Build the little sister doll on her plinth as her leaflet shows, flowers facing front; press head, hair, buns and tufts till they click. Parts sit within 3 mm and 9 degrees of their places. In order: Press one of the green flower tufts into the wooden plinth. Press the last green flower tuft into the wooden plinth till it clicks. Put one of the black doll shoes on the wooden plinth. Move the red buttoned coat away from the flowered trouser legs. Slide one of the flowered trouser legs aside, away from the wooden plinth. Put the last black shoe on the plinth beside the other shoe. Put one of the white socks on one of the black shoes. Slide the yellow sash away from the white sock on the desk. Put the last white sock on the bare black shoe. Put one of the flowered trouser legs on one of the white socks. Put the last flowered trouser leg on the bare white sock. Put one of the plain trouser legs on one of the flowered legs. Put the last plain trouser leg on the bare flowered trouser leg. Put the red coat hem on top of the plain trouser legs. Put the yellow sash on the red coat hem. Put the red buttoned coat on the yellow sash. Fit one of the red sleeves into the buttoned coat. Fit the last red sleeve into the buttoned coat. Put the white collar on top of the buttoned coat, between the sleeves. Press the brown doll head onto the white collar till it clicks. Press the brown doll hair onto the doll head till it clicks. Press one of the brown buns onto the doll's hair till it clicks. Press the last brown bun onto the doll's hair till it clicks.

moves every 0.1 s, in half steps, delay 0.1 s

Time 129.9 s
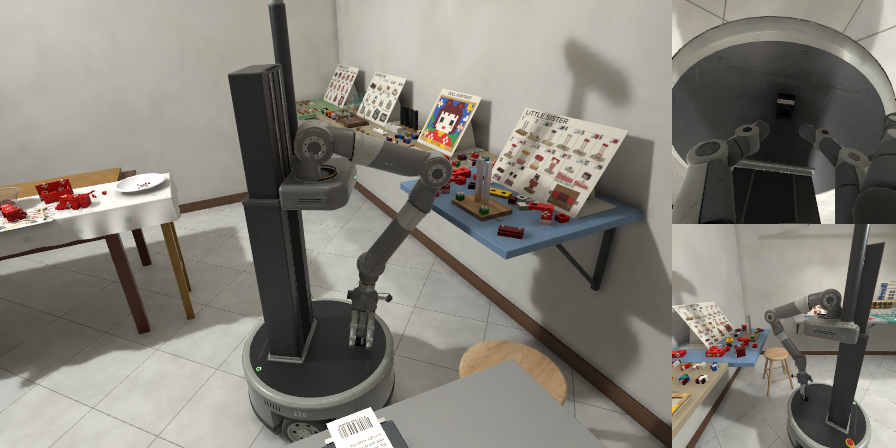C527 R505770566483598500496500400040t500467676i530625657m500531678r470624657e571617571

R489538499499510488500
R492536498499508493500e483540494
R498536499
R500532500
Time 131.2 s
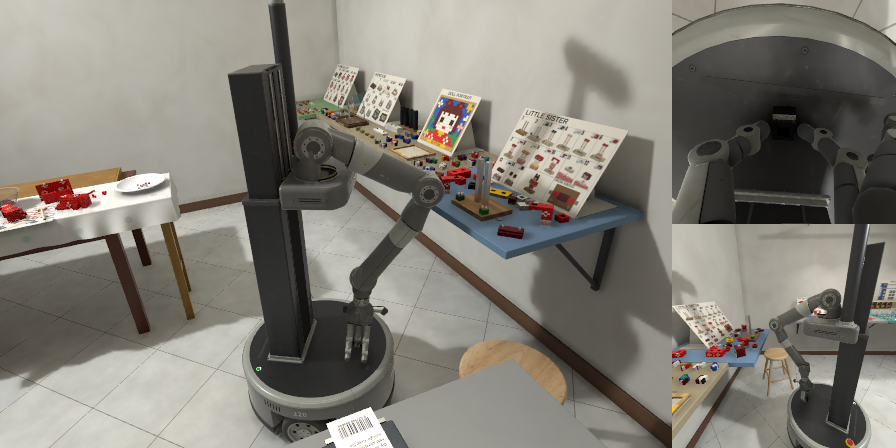C527 R503784565489599501489500401032t500470676i530625657m500526678r470624657e565632567

Rt500505500i500500501m500495500r500500499
Rt500504501i500501499m500497501r500501499
Rt500499500m500500501
Rt500502499i500499501m500495498r500498502
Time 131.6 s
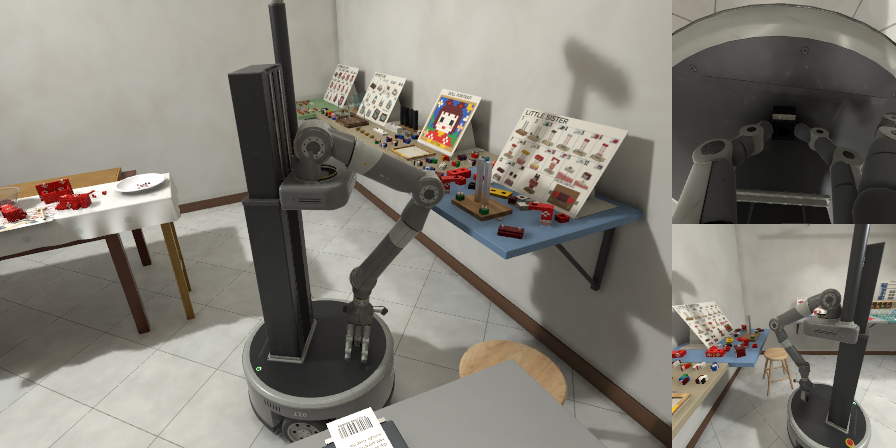C527 R503784565489599501489500401028t500473676i530623659m500524679r470624657e565632567

Rt500504498i500495504m500493497r500493506
Rt500507498i500492506m500491497r500493506
Ri500492507r500492506
Ri500492506r500492506
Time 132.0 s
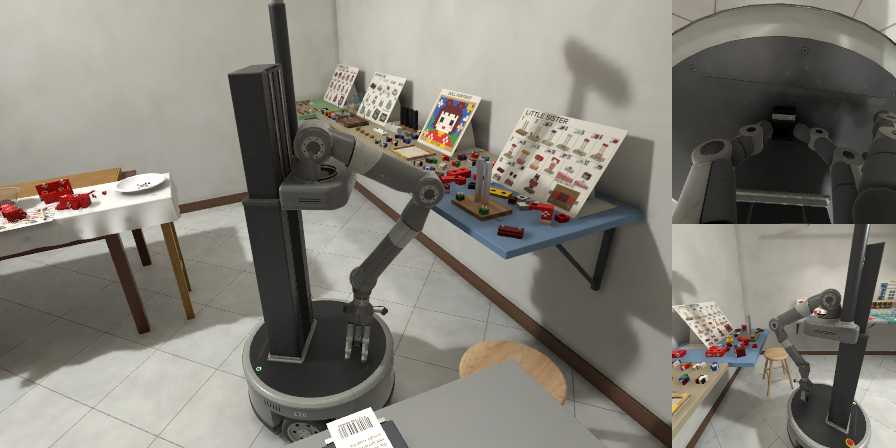C527 R503784565489599501489500401027t500473676i530616664m500523678r470618662e565632567

Ri500492505r500492506
Ri500493505r500492505
Ri500494503r500492505
Ri500495503r500492505
